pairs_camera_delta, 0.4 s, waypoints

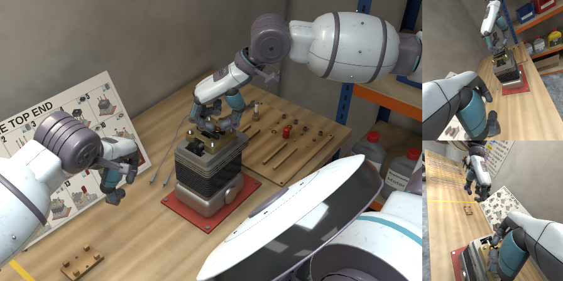R 12 -28 1129, 2 76 65, -100 1 3, 2, tips 24 41 134, 27 71 136, 9 55 80. L -185 104 1026, 1 76 65, -27 62 -73, 12, tips 24 -35 134, 26 -81 136, 9 -54 93. Base. Camera 1786, -1 -76 -65

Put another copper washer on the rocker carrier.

R: position x=-11 y=+16 z=+2 rotation rx=-0.2 ry=-0.4 rz=+0.5 grip=-2 thumb thumb_x=+1 thumb_y=+3 thumb_z=-1 index index_x=+1 index_y=-3 index_z=-2 middle middle_x=+0 middle_y=+0 middle_z=+0 | L: position x=+1 y=+0 z=+0 thumb thumb_x=+0 thumb_y=+1 thumb_z=+0 index index_x=+0 index_y=+0 index_z=+0 middle middle_x=+0 middle_y=+0 middle_z=+0 | base forward=+0 left=+0 turn_left=+0.0
